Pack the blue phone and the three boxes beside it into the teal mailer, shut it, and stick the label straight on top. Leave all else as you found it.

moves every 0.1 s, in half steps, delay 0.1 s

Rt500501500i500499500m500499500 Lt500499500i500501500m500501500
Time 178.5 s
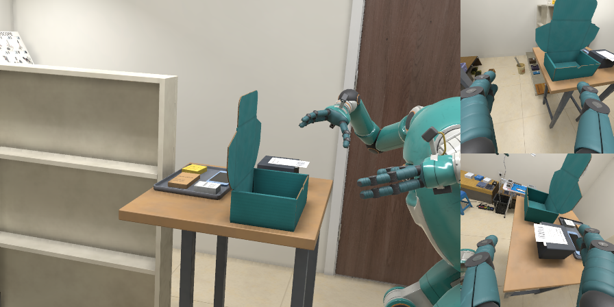C513 R577573642454537419413463533126t500425646i512574647m488574647e645594734 L575567492416533544547502588126t500575645i512426647m488426647e666608478

R499520517507496489500t500509500i500491500m500491500 L487518487501500491500t500491500i500509500m500509500
R502552544517488475500t500512500i500488500m500488500 L469548468505500477500t500488500i500512500m500512500
R503572562524484465500t500511499i500489499m500489499 L456568455507500468500t500489500i500511500m500511500
R505578566527482462500t500508499i500490499m500490499 L452572450506500467500t500492500i500511500m500511500
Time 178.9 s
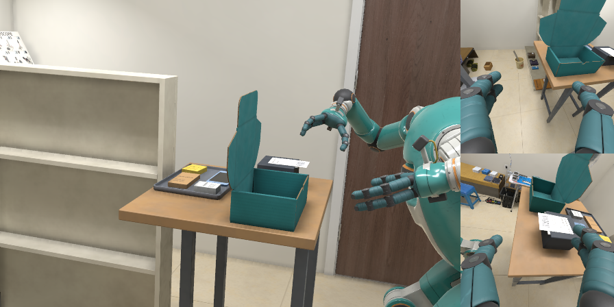C513 R578582650467552421406474523108t500437646i512562647m488562647e647591735 L569576486422543545547492588109t500564646i512438647m488438647e664605476

R503578566527482462500t500506500i500489500m500489500 L467554462504498473500t500494500i500511500m500511500
R502578565526482464500t500506500i500488500m500488500 L486526483t500494500i500511500m500511500
R503578566528482464500t500506500i500488500m500488500 Lt500494500i500511500m500511500
R502578565527482462500t500507500i500489500m500489500 Lt500493500i500511500m500511500
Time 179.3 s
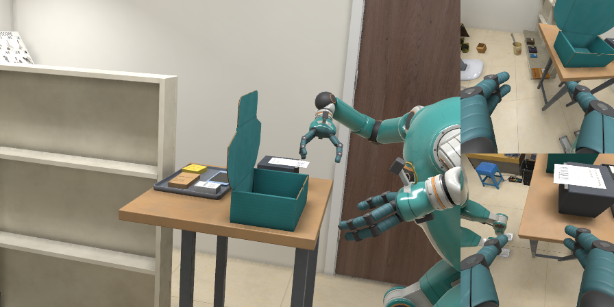C513 R579600665494572431400499507086t500445646i512548647m488548647e644585737 L565583482427551546545485588088t500556646i512451647m488451647e662602473

R503556547520486472500t500508500i500495500m500495500 Lt500492500i500511500m500511500
R502526520511494488500t500509500i500496500m500496500 Lt500492500i500511500m500511500
R501506504t500509500i500498500m500498500 Lt500491500i500512500m500512500
Rt500505500i500492499m500492499 Lt500491500i500512500m500512500
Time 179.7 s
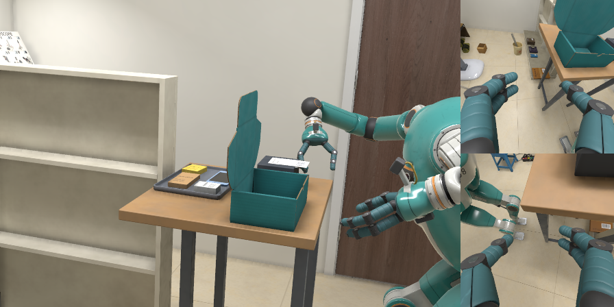C513 R580607671508578438401511501072t500453646i512542647m488542647e641583736 L565583482427551546545486588068t500548646i512462647m488462647e662602473

R500500500500500500500t500500499i500499500m500499500 Lt500491500i500512500m500512500
Rt500505500i500497500m500497500 Lt500489500i500506500m500506500
Rt500502500i500503500m500503500 Lt500488500i500505500m500505500
Ri500502500m500502500 Lt500488500
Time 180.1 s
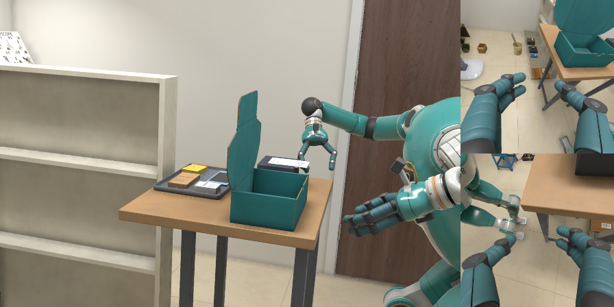C513 R580607671508578438401511501063t500459645i512539646m488539646e641583736 L565583482427551546545486588042t500533646i512474647m488474647e662602473

Rt500499500 Lt500495499i500506499m500506499
R500498500 L500498500t500496500i500501500m500501500
R499492498e497496499 L500492500t500497500i500499500m500499500e499490498
R497480499e497484499 L500480500e501478496
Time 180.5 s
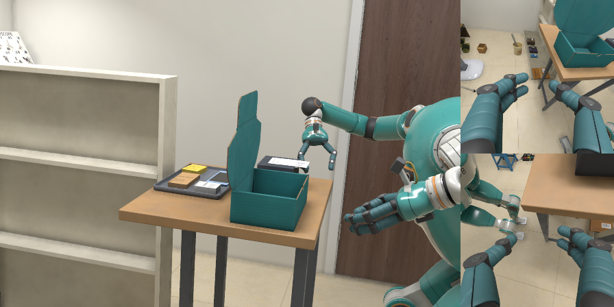C513 R580607671508578438401511501065t500458645i512540646m488540646e641583736 L565583482427551546545486588032t500527646i512478647m488478647e662602473

R498468501e499470498 L500468500e501466496
R500456500501500502500e501460497 L500458500e501458496
R500448500e501454497 L500448500e500452494
R500446500e499452498 L500446500501500502500e500452494
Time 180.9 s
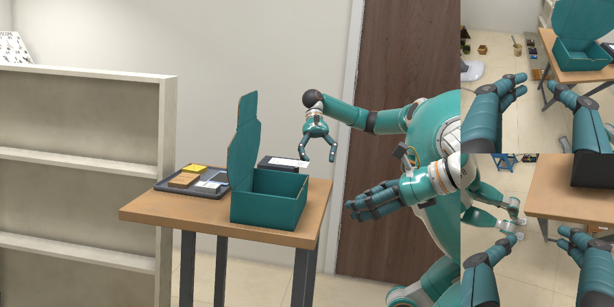C513 R580599671507578438401510501065t500458645i512540646m488540646e640577736 L565575482427551546545486588032t500525646i512476647m488476647e662595472

R500452500e499454498 L500452500e501456496
R500456500e501458497 L499458498e501460496
R500460500e503462497 L499460498e499462498
R500458500501500502500e503458495 L502460499e499460498
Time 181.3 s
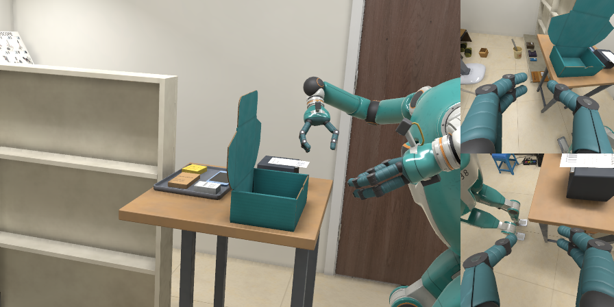C513 R580587671507578438401510501065t500458645i512540646m488540646e640565735 L565563481426550546545486588032t500525646i512476647m488476647e662584471

R500454500e504454494 L503456501e501458497
R500456500e504454494 L502456499e501458497
R500456500e504454492 L500456500501500502500e501458497
R500454500e504454492 L500454500e503456497
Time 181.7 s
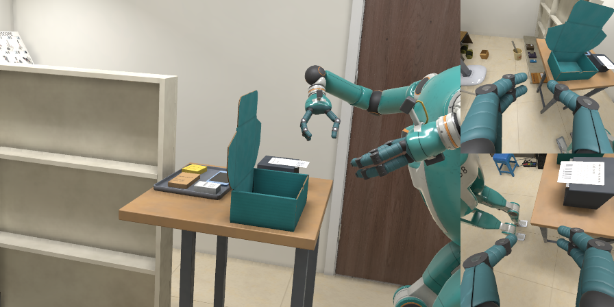C513 R580577671507578438400509501065t500458645i512540646m488540646e641555734 L565554482426549546545486588032t500525646i512476647m488476647e662574470

R500456500e505456490 L500456500e503456495
R500458500e507456489 L502458499e503458495
R500460500e506456487 L502460499e503458495
R500462500e508458485 L500460500e504458494
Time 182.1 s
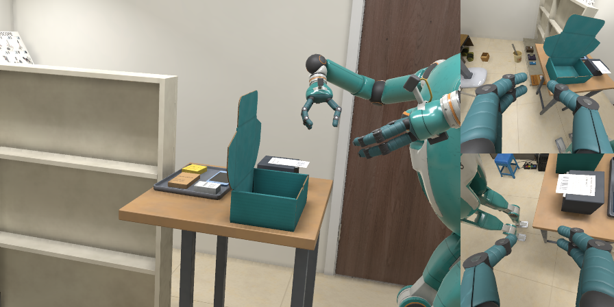C513 R580569671507578438400509501065t500458645i512540646m488540646e642548732 L565545482426549546545486588032t500525646i512476647m488476647e663567469

R500468500e509462482 L500466500e504458492
R502478499e510468480 L498478501499500498500e506464494
R502494499499500498500e506482481 L498492501499500496500e506472494
R500506500501500496500e501498489 L498502501499500496500e504484494
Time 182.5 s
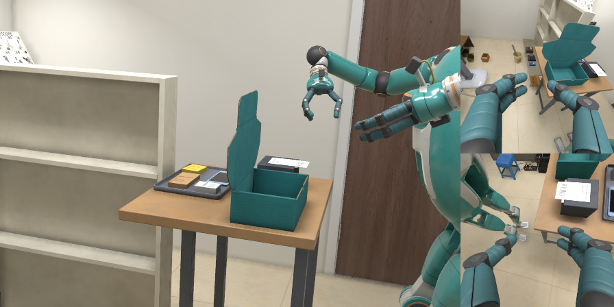C513 R580562671507578438400509501065t500458645i512540646m488540646e644540729 L565539482426549546546486588032t500525646i512476647m488476647e664559468

R500510500
R498500501500500500500
L500492500
hold
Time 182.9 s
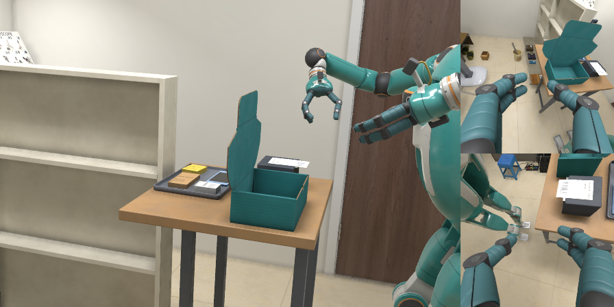C513 R580564671509578438401512501065t500458645i512540646m488540646e643540727 L565540482427551546545485588032t500525646i512476647m488476647e664557467

hold
R500496500 B503504502
B507510505
B511517509
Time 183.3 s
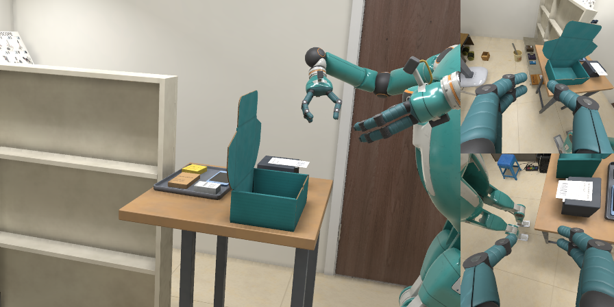C513 R578564670509578438401511500065t500458645i512540646m488540646e641540726 L564539480427551545545486588032t500525646i512476647m488476647e663557466

B515524512
B519529515
B521532517
B522534518
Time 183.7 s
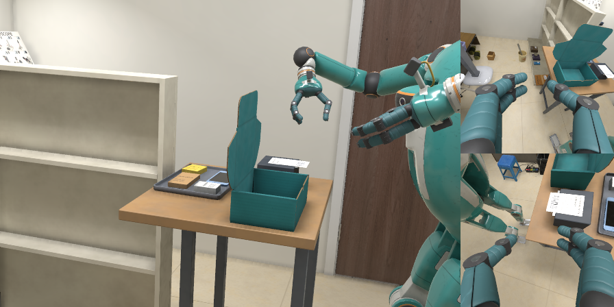C513 R567564657511578438401511497065t500458645i512540646m488540646e631540718 L560539467425551543541486590032t500525646i512476647m488476647e661557459

B522535518
B522534518
B521531516
B518528515
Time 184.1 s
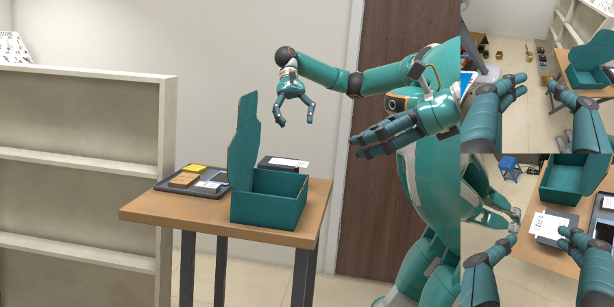C513 R550564637515578439401511491065t500458645i512540646m488540646e608540699 L554540446423551538536485592032t500525646i512476647m488476647e655557443

B515524512
B511518509
B508511506
hold
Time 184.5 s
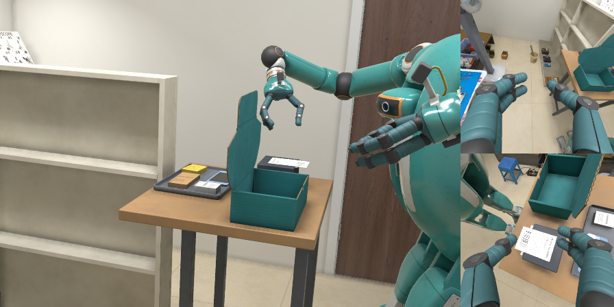C513 R542564626517578440401512488065t500458645i512540646m488540646e598540690 L552540436422551536533485593032t500525646i512476647m488476647e653557435

hold
hold
hold
hold
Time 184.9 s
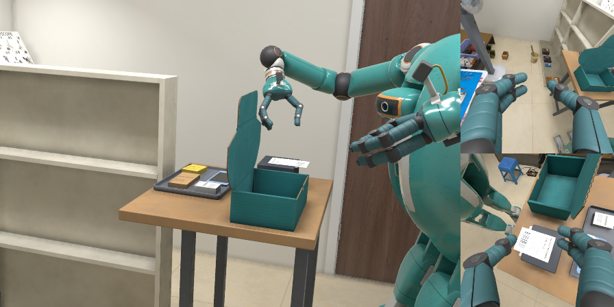C513 R543564627516578439401511488065t500458645i512540646m488540646e598540690 L552539437422551536533486593032t500525646i512476647m488476647e653557435

hold
hold
hold
hold
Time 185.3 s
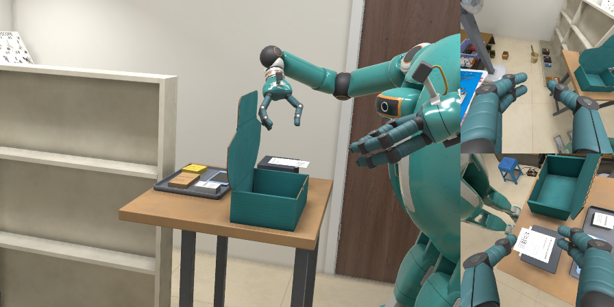C513 R542564626516578440401511488065t500458645i512540646m488540646e598540690 L552539436422551536533486593032t500525646i512476647m488476647e653557435

hold
R473512502513506500500
R447526507526514502500
R437530506530518503500
R439530505530518503500
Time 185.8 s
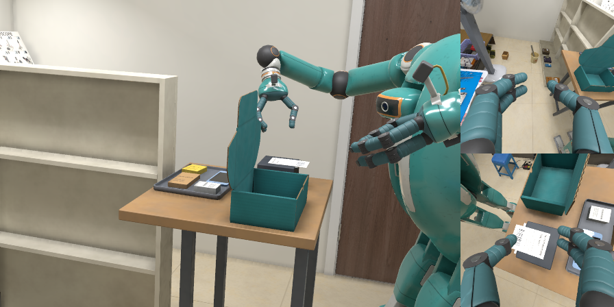C513 R535567628512585448401512495065t500458645i512540646m488540646e592538687 L552539436422551536533486593032t500525646i512476647m488476647e653557435

R439530507530516503500
R439530507530516503500
R437530508530518503500
R437530506530518503500
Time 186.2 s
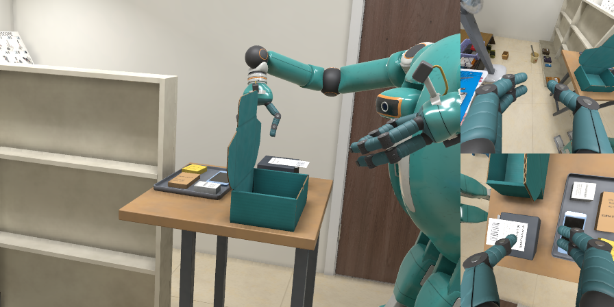C513 R523573629507593465401510508065t500458645i512540646m488540646e585536681 L552539436422551536533486593032t500525646i512476647m488476647e653557435

R439530505530516503500
R439530505531516505500
R437532508531518505500
R441530507530516503500
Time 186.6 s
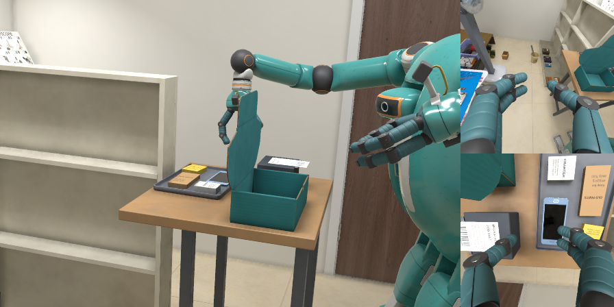C513 R508581632501599489403504524065t500458645i512540646m488540646e573533668 L552539436422551536533486593032t500525646i512476647m488476647e653557435

R465518503520510502500
R487504500
hold
hold
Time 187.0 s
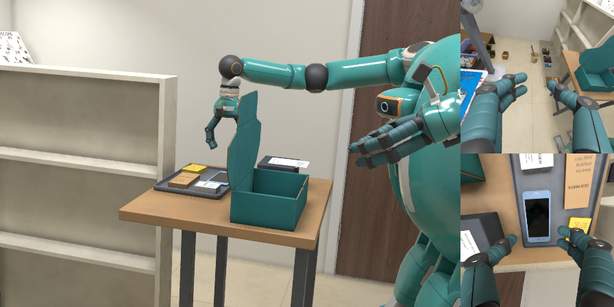C513 R501584633500600500405500531065t500458645i512540646m488540646e569532663 L552539436422551536533486593032t500525646i512476647m488476647e653557435

hold
B500500501
B500500502
hold
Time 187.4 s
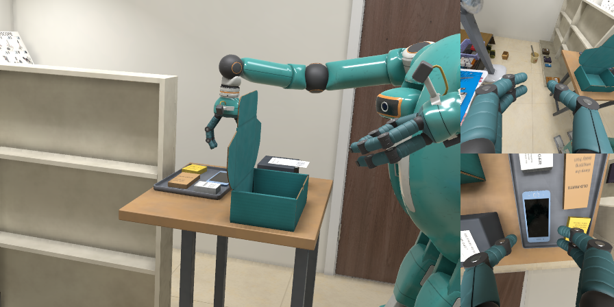C513 R501584632500600500405500530065t500458645i512540646m488540646e569532663 L552539436422551536533486593032t500525646i512476647m488476647e653557435

hold
hold
R497542499t500502500i500499500m500499500
R495582497t500507500i500495500m500495500
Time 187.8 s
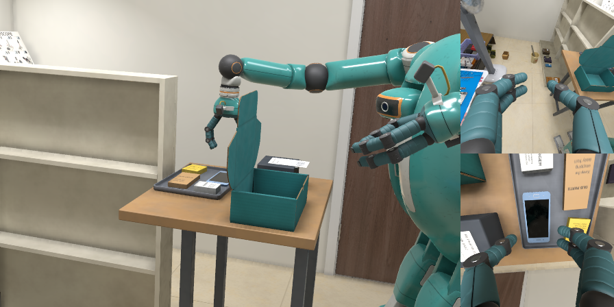C513 R501585632500600500405500530065t500458645i512540646m488540646e569533662 L553539436422551536533486593032t500525646i512476647m488476647e653557435

R495594497t500503500i500498500m500498500
R496576499t500508499i500493500m500493500
R498554501t500499500i500501500m500501500
R500532500i500501500m500501500
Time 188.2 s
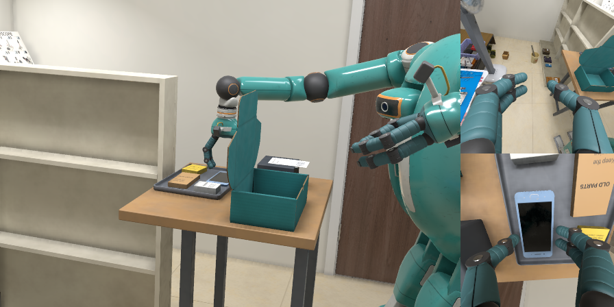C513 R500601632500600500405500530056t500463645i512537646m488537646e569540659 L553539436422551536533486593032t500525646i512476647m488476647e653557435

R500514500
Rt500498500
hold
hold
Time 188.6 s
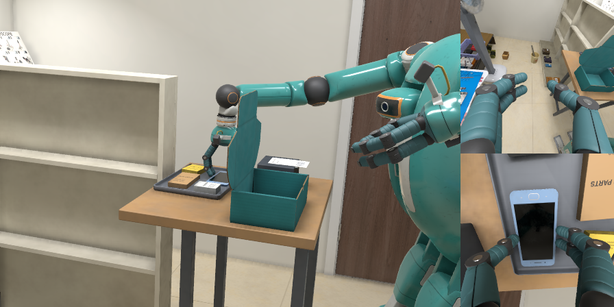C513 R500606632500600500405500530059t500461645i512537646m488537646e570542658 L553539436422551536533486593032t500525646i512476647m488476647e653557435

Rt500505500i500495500m500495500
hold
Rt500505500i500495500m500495500
Rt500505500i500495500m500495500
Rt500505500i500495500m500495500
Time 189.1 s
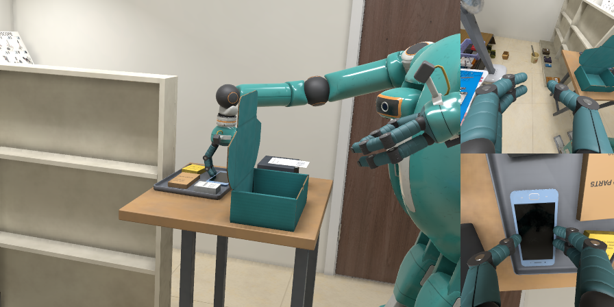C513 R500606632500600500405500530050t500466645i512533646m488533646e570542659 L553539436422551536533486593032t500525646i512476647m488476647e653557435

Rt500501500i500499500m500499500
Rt500505499i500497499m500497499
Rt500510498i500493499m500493499
Rt500514497i500490498m500490498
hold
R500492500
R500476500
R500452500
R501434502
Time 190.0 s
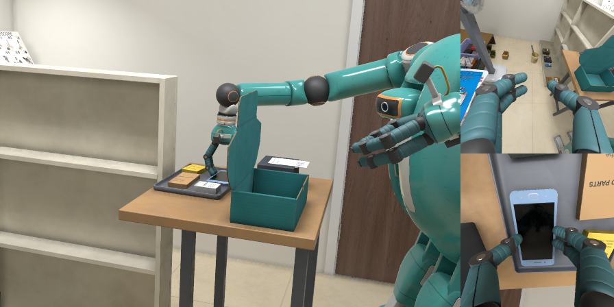C513 R500604632500600500405500530048t500467646i512532647m488532647e570541659 L553539436422551536533486593032t500525646i512476647m488476647e653557435

R503424501
R503422501
R503438501
R501470502
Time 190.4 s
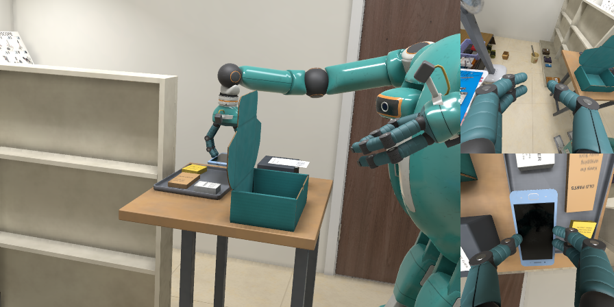C513 R501588632500600500405500530048t500467646i512532647m488532647e569535662 L553539436422551536533486593032t500525646i512476647m488476647e653557435

hold
hold
hold
hold
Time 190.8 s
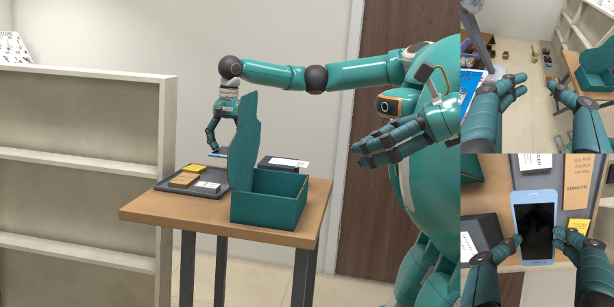C513 R501585632500600500405500530048t500467646i512532647m488532647e569533662 L553539436422551536533486593032t500525646i512476647m488476647e653557435

B500500499
B500500498
hold
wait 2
R545494496496498501500
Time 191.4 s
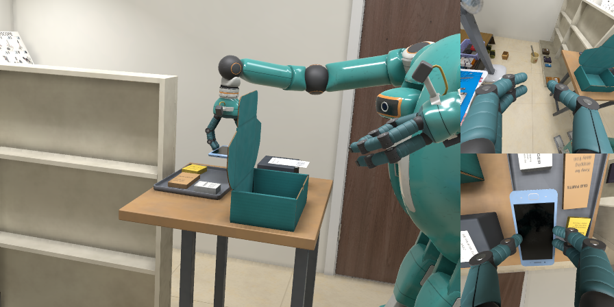C513 R501585633500600500405500530048t500467646i512532647m488532647e569533662 L552539436422551536533486593032t500525646i512476647m488476647e653557435

R592490491494498502500
R613488493493498504500
R615488492492498502500
R613488491492496502500
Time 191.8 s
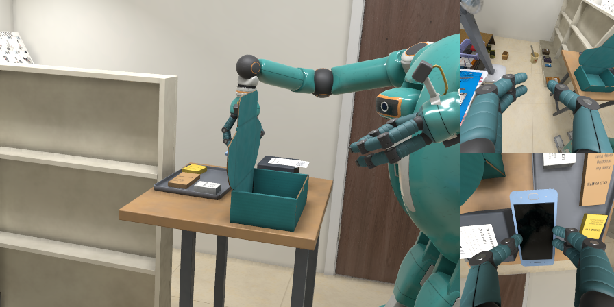C513 R519583631497600496404498529048t500467646i512532647m488532647e582538678 L552539436422551536533486593032t500525646i512476647m488476647e653557435

R612488489492496502500
R612488489492498502500e564498555
R611490485492498501500e559494546
R600490465494496500500
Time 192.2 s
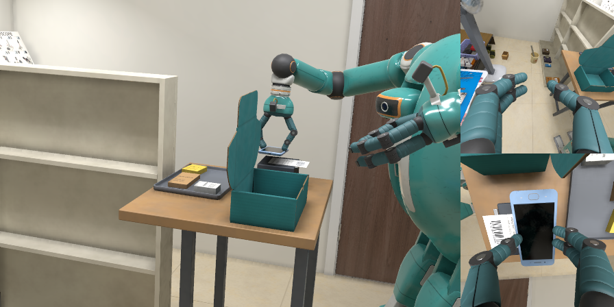C513 R543580628494599491404497527048t500467646i512532647m488532647e596538689 L552539436422551536533485593032t500525646i512476647m488476647e653557435

R582490442
R540496416501498497500
R494500399503498497500e415502433
R465502393505498496500e403490416
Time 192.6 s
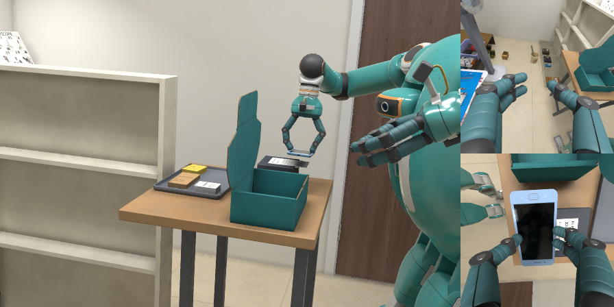C513 R556579614495599490403498525048t500467646i512532647m488532647e588540682 L552539436422551536533486593032t500525646i512476647m488476647e653557435

R454502397505500496500e408476410
R453502400505500496500e418482403
R451502400506500498500e429490397
R452502398506500498500
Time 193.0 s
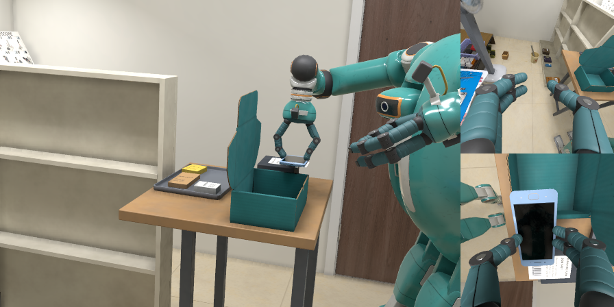C513 R546580592498600494403499524048t500467646i512532647m488532647e570537662 L552539436422551536533486593032t500525646i512476647m488476647e653557435

R452502398506500498500
R451502400506500498500
R455504407506500498500
R473502442504500499500
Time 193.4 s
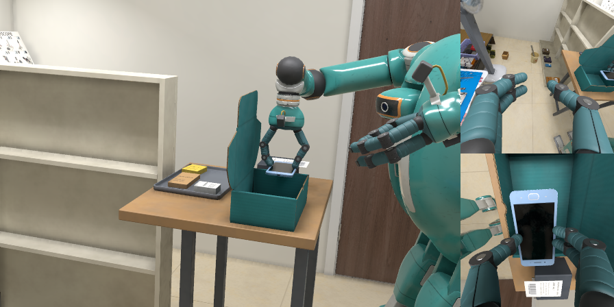C513 R537581573500600499403500525048t500467646i512532647m488532647e562536643 L552539436422551536533486593032t500525646i512476647m488476647e653557435

R491500480
hold
hold
hold
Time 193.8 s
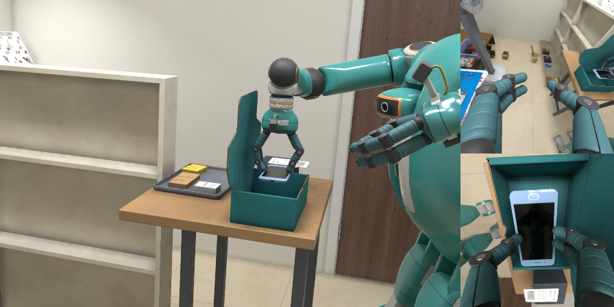C513 R534581566500600501403500525048t500467646i512532647m488532647e560534634 L552539436422551536533486593032t500525646i512476647m488476647e653557435

hold
R496542499
R494586500
R496604501500502500500
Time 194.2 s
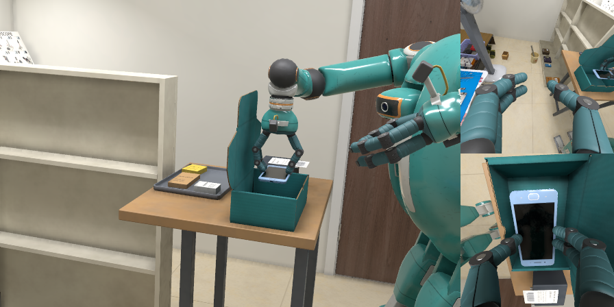C513 R533584566500600500403500525048t500467646i512532647m488532647e560536634 L552539436422551536533486593032t500525646i512476647m488476647e653557435

R496592501
R498566501
R500538500
R500514500
